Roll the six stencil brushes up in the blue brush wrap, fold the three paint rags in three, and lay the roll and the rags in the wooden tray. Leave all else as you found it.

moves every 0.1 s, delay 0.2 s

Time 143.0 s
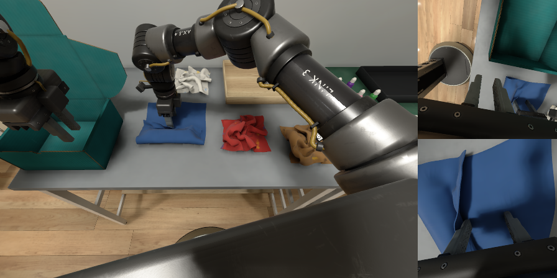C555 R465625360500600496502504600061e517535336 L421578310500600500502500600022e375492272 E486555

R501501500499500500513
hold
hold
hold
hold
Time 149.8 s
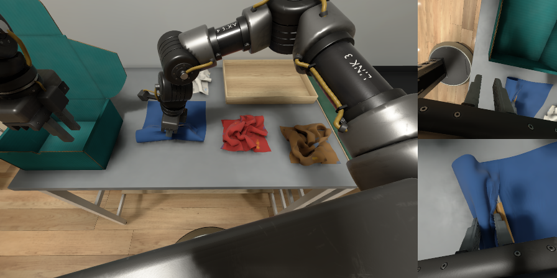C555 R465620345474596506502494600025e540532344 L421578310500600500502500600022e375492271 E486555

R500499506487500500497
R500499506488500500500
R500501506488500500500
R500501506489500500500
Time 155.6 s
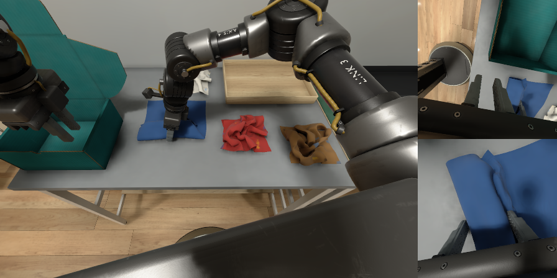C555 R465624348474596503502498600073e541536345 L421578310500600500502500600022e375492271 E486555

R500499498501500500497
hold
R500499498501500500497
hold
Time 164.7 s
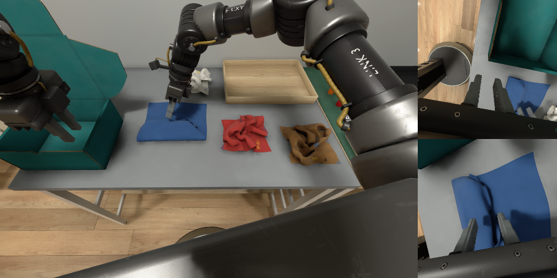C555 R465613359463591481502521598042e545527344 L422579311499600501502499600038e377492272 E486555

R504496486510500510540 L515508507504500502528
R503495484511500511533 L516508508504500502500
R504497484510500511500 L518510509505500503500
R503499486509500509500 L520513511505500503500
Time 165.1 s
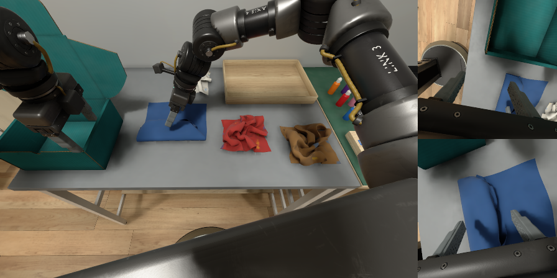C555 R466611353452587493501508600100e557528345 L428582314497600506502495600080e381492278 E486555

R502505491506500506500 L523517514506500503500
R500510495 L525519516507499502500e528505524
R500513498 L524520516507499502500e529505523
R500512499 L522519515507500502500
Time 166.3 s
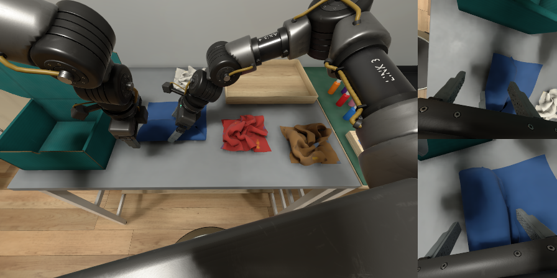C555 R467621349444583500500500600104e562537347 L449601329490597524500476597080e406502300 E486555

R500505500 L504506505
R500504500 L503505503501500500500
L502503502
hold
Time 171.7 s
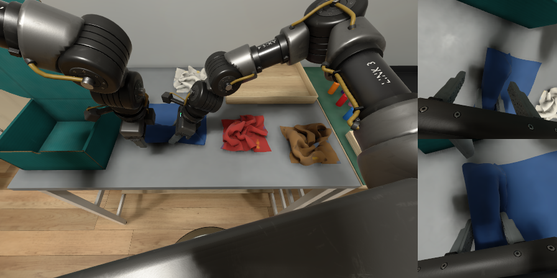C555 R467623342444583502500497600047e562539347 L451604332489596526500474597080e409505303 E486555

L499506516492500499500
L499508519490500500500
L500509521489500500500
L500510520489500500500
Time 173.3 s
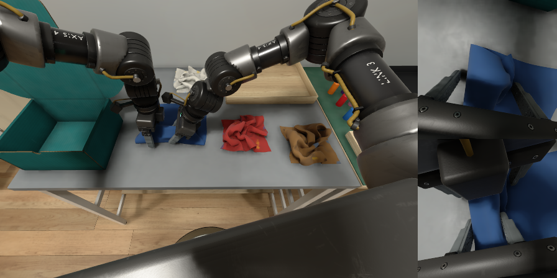C555 R467623342444583502500497600047e562539347 L450624344490599500500500600096e416523312 E486555

hold
L500500499500500500497
hold
hold
L500499499500500500497
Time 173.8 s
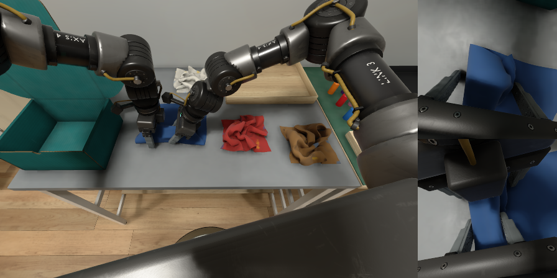C555 R467623342444583502500497600047e562539347 L451625344490599500500500600095e416523312 E486555

hold
L500499500501500500497
L500500500
L500500499501499500497
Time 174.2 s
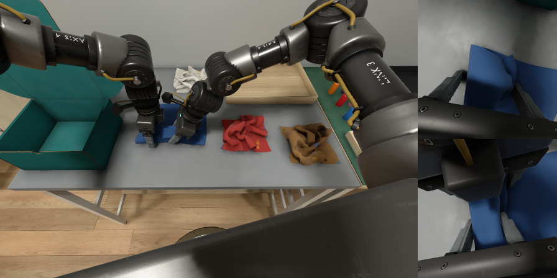C555 R467623342444583502500497600047e562539347 L451625344490599500500500600087e416523312 E486555

hold
L500499499500500500497
hold
L500500500500500500497
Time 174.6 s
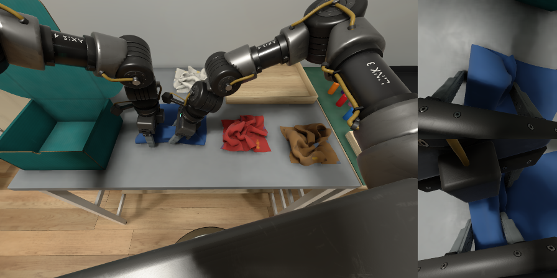C555 R467623342444583502500497600047e562539347 L451625344490599501499499600081e415523312 E486555

L500500500501500500500
L500500499501500500497
hold
L500500499500500500497
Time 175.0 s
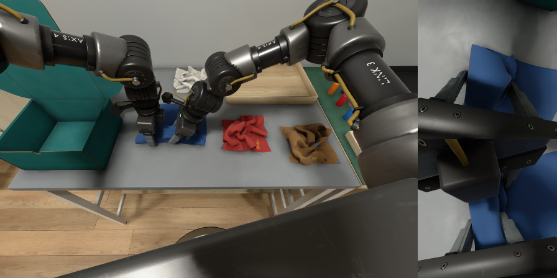C555 R467623342444583502500497600047e562539347 L451624344490599502500498600075e415523312 E486555

hold
L500499500500500500497
L500499499
L500499499501500500497
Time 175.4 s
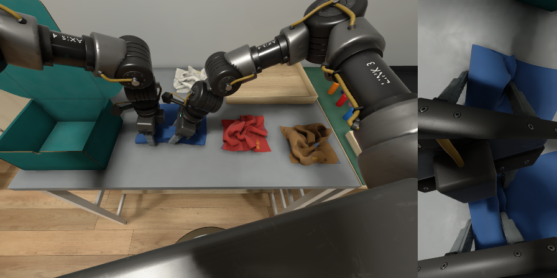C555 R467623342444583502500497600047e562539347 L451624343490599502500498600069e415523312 E486555

hold
L500500500500500500497
hold
L500500499500500500497
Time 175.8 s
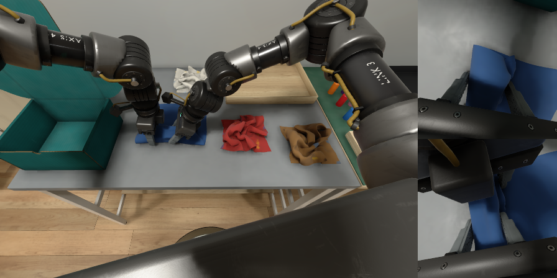C555 R467623342444583502500497600047e562539347 L451624343490599503500497600063e415522312 E486555

L500500499
L500500499500500500497
hold
L500500499500500500497
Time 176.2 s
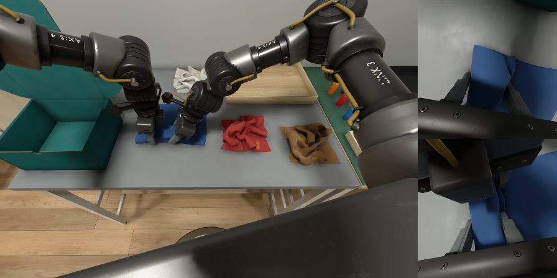C555 R467623342444583502500497600047e562539347 L451624343490599503500497600057e415522312 E486555

hold
L500500499500500500497
hold
L500500500500500500497
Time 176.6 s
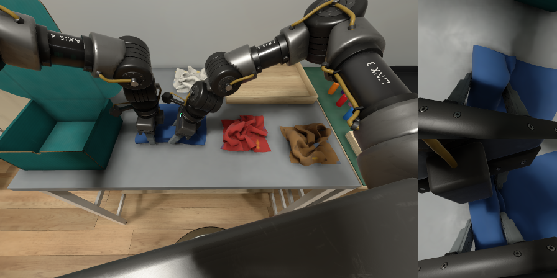C555 R467623342444583502500497600047e562539347 L451624343490599503500497600051e415522311 E486555

hold
L500500500500500500497
L500500499
hold
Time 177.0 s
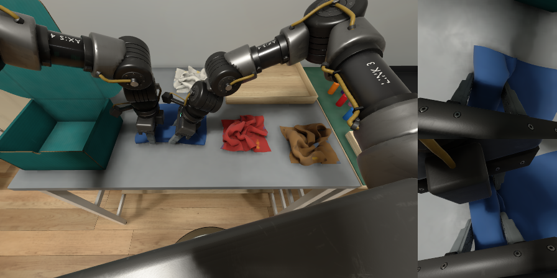C555 R467623342444583502500497600047e562539347 L451624342490599503500497600047e415522311 E486555

hold
hold
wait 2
R500499497496500500500 L500500497496500500500
R500498494493500500500 L500499494493500500500
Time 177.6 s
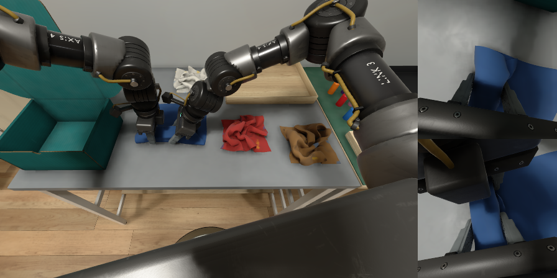C555 R467623342444583502500497600047e562539347 L451624342490599503500497600047e414522311 E486555

R500498492490500500500 L500498492490500500500
R500497491489500500500 L500497491489500500500
R500497491488500500500 L501497491488500500500
R500496491488500500500 L501497490489500500500
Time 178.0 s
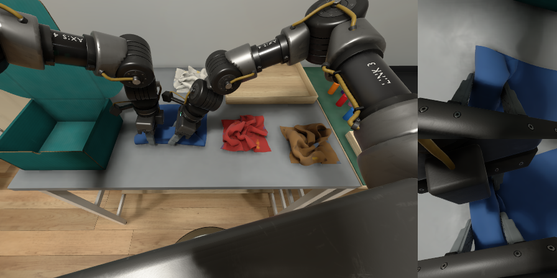C555 R467623340444583494500508600047e563540347 L451624340490599492500508600047e417523312 E486555

R500496490488500500500 L501497490489500500500
R500497490489500500500e501502500 L500496490489500500500
R500497490489500500500 L500497489488500500500
R500497490489500500500 L500497490488499500500
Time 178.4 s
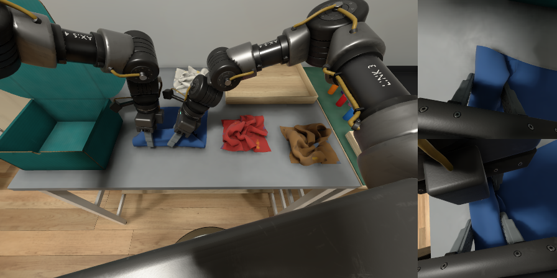C555 R467622336444581481501524597047e564542347 L451623336490597477500523597047e421524313 E486555

R500497490488500500500 L501497490488499500500
R500497491488500500500 L501497490489500500500
R500497491488500500500 L500497490489500500500
R500497492489500500500 L500497491489500500500e521502502
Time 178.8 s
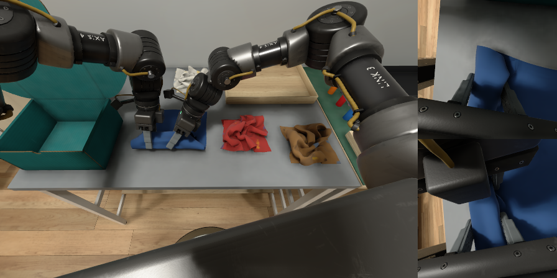C555 R467620332444576468500539592047e565544347 L451621332490592461499539592047e426526314 E486555

R500497494490500500500 L500498493489500500500e527502502
R500497497490500500500 L500498496490500500500
R500498498491500500500 L501498498492500500500
R500499499494500500500 L500498499494500500500
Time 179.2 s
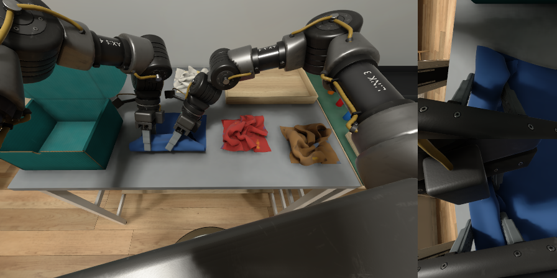C555 R467619329444571457500552585047e565547347 L451620329490585448500552585047e435528315 E486555

R500499499497500500500 L500499499496500500500
hold
hold
hold
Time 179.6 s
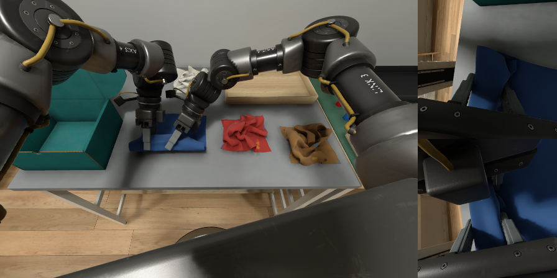C555 R467619329444567451500559581047e565549347 L451620328490580441500559581047e440529315 E486555

L500496503500500500521
L500493505
hold
R500500500
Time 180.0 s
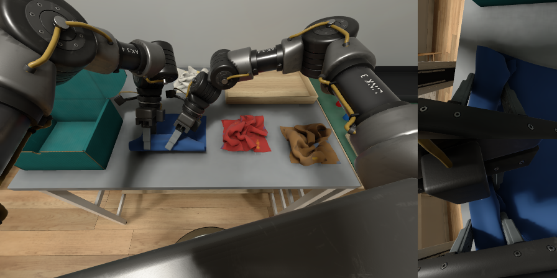C555 R467619329444567451500559581046e565549347 L451619329490580441500559581054e442529315 E486555

hold
hold
hold
hold
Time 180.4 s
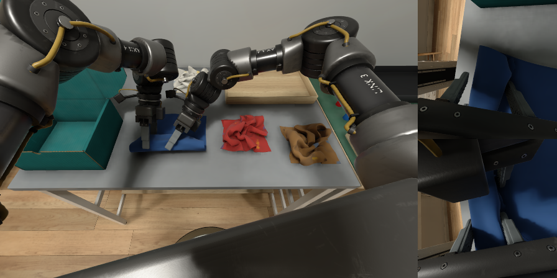C555 R467619329444567452500559581046e565549347 L451618330490580441500559581068e442529315 E486555

hold
L499500499503500501500
L499501500506500501500
L499501500510500500500
L500501500513500500500
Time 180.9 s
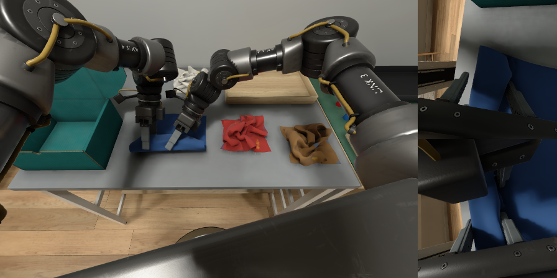C555 R467619329444567452500559581046e565549347 L451618329489582445499556583068e439527315 E486555

R500499500498500500500 L500501500516500500500e462484494
R500499499496500500500 L500501500517500500500
R500499499494500500500 L501502501518500500500
R500498499493500500500 L501502501518500500500
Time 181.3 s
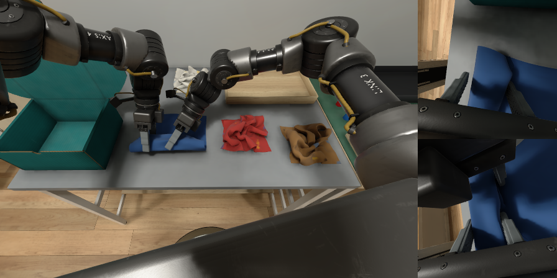C555 R467619329444566450500561580046e565549347 L451619330489592462500538593068e424522313 E486555

R500498500493500500500 L500502501518500500500
R500498500493500500500 L500502501518500500500
R500498500493500501500 L500501501519500500500
R500499499492500501500 L500500502518500500500
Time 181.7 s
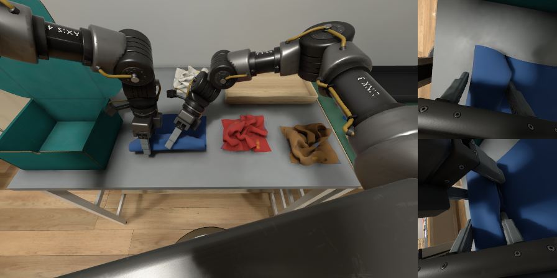C555 R467618329444561444500568573046e564552347 L451620330489598487500513599068e414519310 E486555

R500499499492500500500 L500499502518500500500
R500499499493500500500 L500499502518500500500
R500498499493500500500 L500499502518500500500
R500499499493500500500 L500499501518500500500e503495499
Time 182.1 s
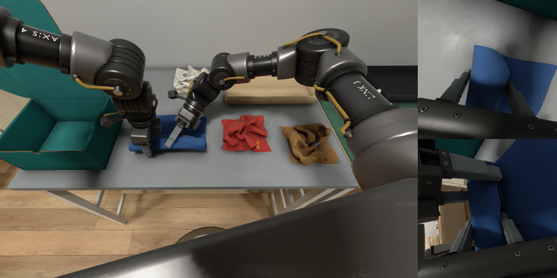C555 R467618329444555438500575566046e564555347 L451620331489599512500487599068e410517308 E486555

R500499500492500500500 L500498501517500500500
R500499500493500500500 L500498501516500500500
R500499500494500500500 L500498501514500500500
R500499499494500500500 L500498500512501500500
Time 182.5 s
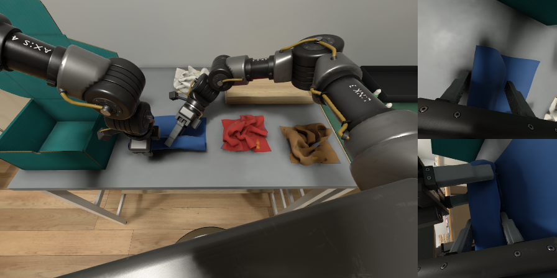C555 R467617329444548432500582558046e563558347 L451619332489593535499464593068e412515308 E486555

R500499499495500500500 L500498500510500501500
R500499500496500500500 L500499500508500501500
R500499500497500500500 L500499501506500500500
R500500500497500500500 L500499500505500500500
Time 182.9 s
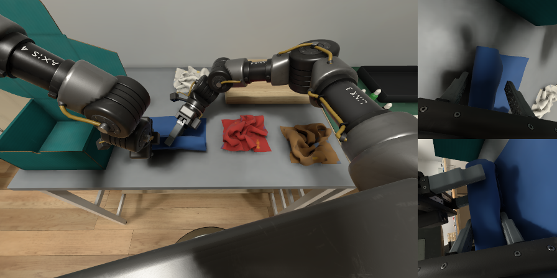C555 R467617328444543429500585552046e562560347 L451618332489587549500451587068e417515310 E486555

L500499500503500500500
hold
L500500500
hold
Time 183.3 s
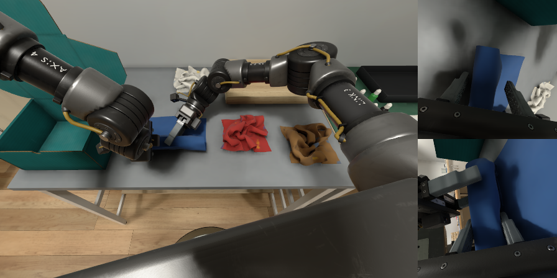C555 R467617329444541428500587550046e561561347 L451618332489584553500447585068e418516310 E486555

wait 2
L500500500500500500497
L500500500500500500496
R500499500 L500501499
L500501499500500500497
hold
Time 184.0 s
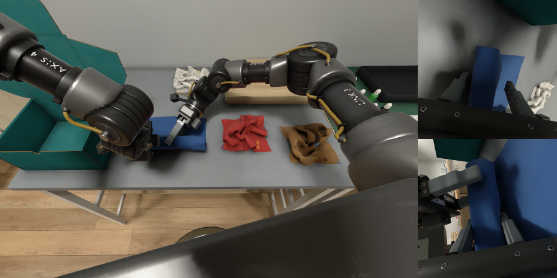C555 R467617328444541428500587550046e561561347 L451618332489584553500447585064e418516310 E486555

L500500500500500500497
hold
L500499500500500500497
hold
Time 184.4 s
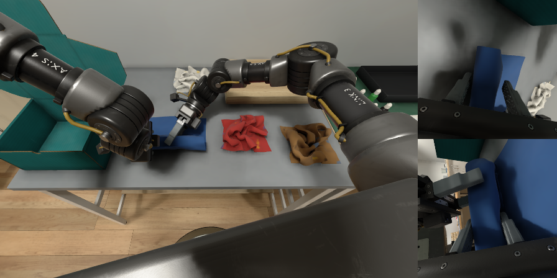C555 R467617329444541428500587550046e561561347 L451618332489584553500447585058e418516310 E486555

L500500500500500500497
hold
L500500500500500500497
hold
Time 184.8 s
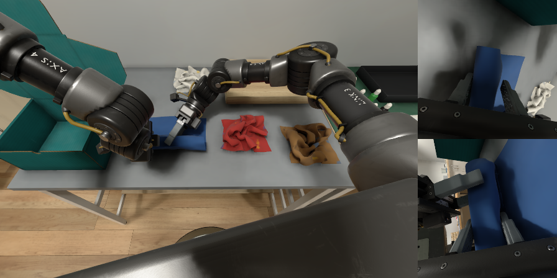C555 R467617329444541428500587550046e561561347 L451618332489584553500447585052e418516310 E486555

L500499499500500500497
hold
L500500500500500500497
hold
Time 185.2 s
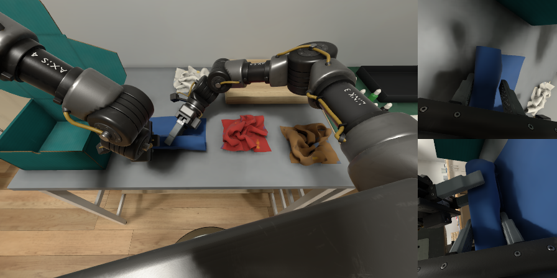C555 R467617329444541428500587550046e561561347 L451618332489584553500447585046e418516310 E486555

L500500500500500500497
hold
L500500500500500500497
L500500500
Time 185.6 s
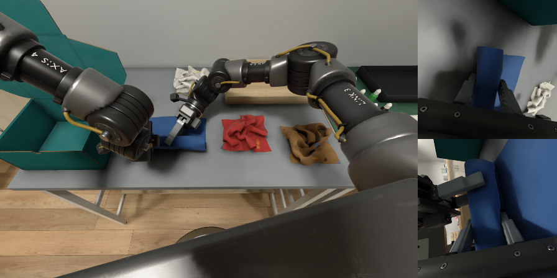C555 R467617329444541428500587550046e562561346 L451618332489584553500447585040e418516310 E486555

L500500500500500500497
hold
L500500500500500500497
hold
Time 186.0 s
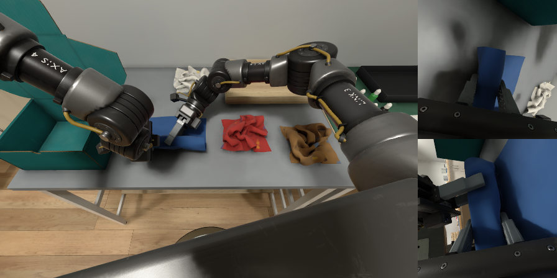C555 R467617329444541428500587550046e562561347 L451618332489584552500447585035e418516310 E486555

hold
hold
L500500499
hold
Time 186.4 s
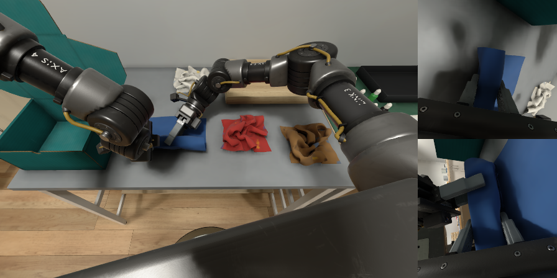C555 R467617329444541428500587550046e562561347 L451619332489584552500447585032e418516310 E486555

L500501499500500500497
L500501500500500500509
L500501500
hold
L500501499
hold
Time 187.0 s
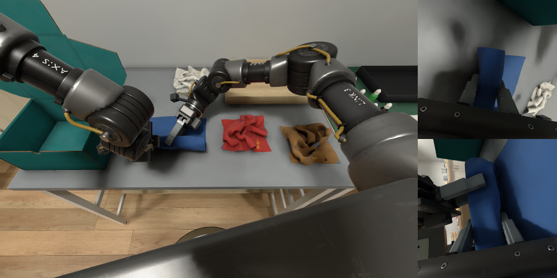C555 R467617329444541428500587550046e562561347 L451619332490584552500447585032e418517310 E486555

L500502499
hold
hold
L499501500
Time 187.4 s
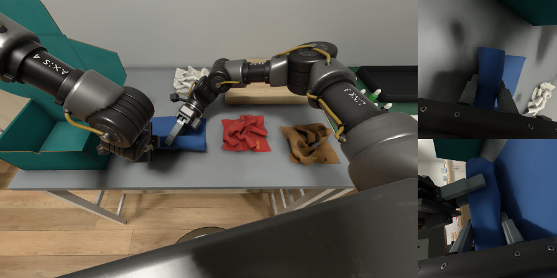C555 R467617329444542428500587550047e561561347 L451619331490584553500447585032e419517311 E486555

hold
L500502500
hold
L500502499
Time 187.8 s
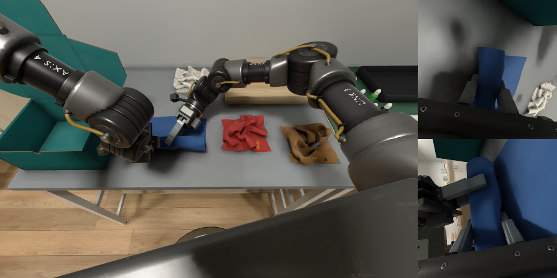C555 R467617329444542428501587550047e561561347 L451620331490584553500447585032e418517311 E486555

hold
hold
L500502500
hold
hold
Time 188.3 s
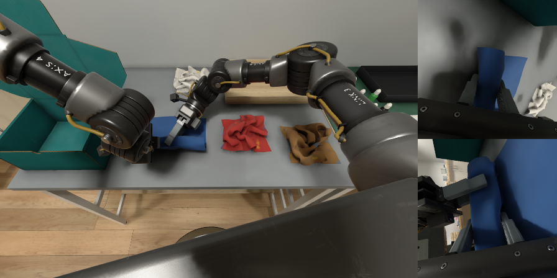C555 R467617329444542428501587550047e561561347 L451620331490584553500447585033e419518311 E486555

hold
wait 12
R500496503502500501505
R500494507503500501500
R500493508504500501500
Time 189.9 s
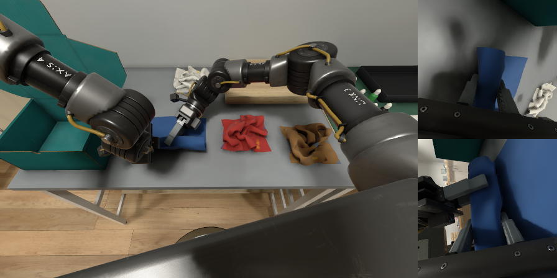C555 R467617329444542428501587550047e562560347 L451620331489584553500447585033e419518311 E486555

R500494507503499501500 L500501499
R501497504
R500499501501500500500
R500500500
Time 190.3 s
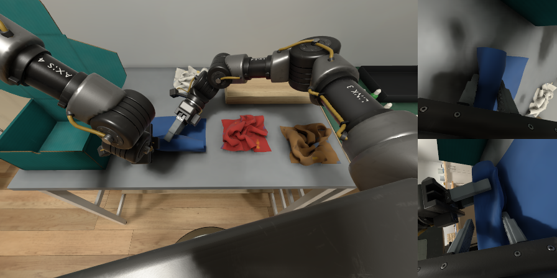C555 R467615331444545430500584554052e561557347 L451621331489584552500447585032e419518311 E486555

hold
hold
hold
hold
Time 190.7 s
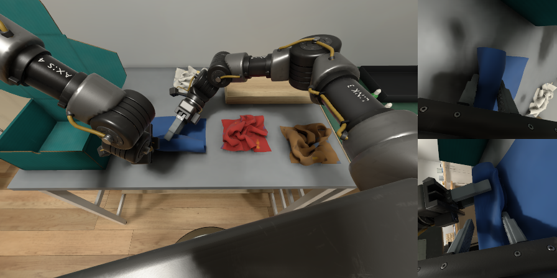C555 R467615332444545431500584555052e561557347 L451621331489584552500447585032e419518311 E486555

R500500499503500500516e501494501 L500500500498500500500
R500501499506500500500e502490501 L500500499496500500500
R500501498510500500500 L500501499493500500500
R500502497513500500500 L500501498492500500508
R500502497516500500500 L501502498490500500500
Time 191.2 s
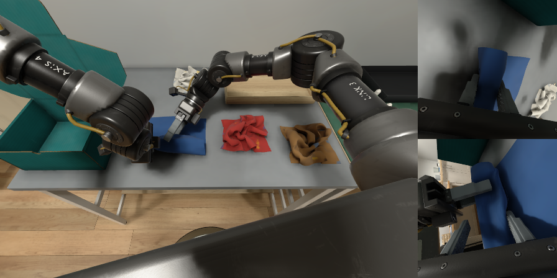C555 R467615331444551434500579561068e562554347 L451621331489587548500452588032e416518310 E486555

R501502498518500500500 L501502498488500500500
R501503498519500500500 L500502498487500500500
R500504498518500500500 L500502497487500499500e492498497
R500505497519500500500 L500502497487500499500
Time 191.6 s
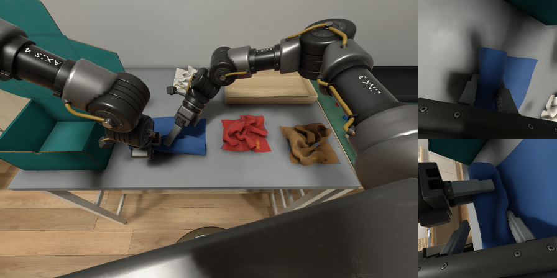C555 R467616330444565448500563578068e565548347 L451622330489593534500466594032e412518309 E486555

R500505497519500500500 L500501498487500500500
R501505498519500500500 L500502498487500500500
R500505498518500500500e495487499 L500502498487500500500
R500505498518500500500e493487499 L500503498487500500500
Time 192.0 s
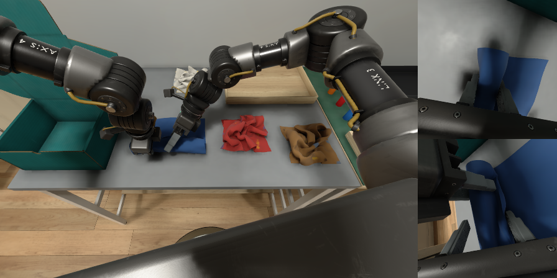C555 R467618329444576467500540592068e565543347 L451622329489598516500483599032e410518309 E486555

R499504498519500500500e491486499 L500502498487500500500
R500502499519500500500 L500501498489500500500
R500500501519500500500 L500501498489500500500
R500499502519500500500 L499500498490500500500
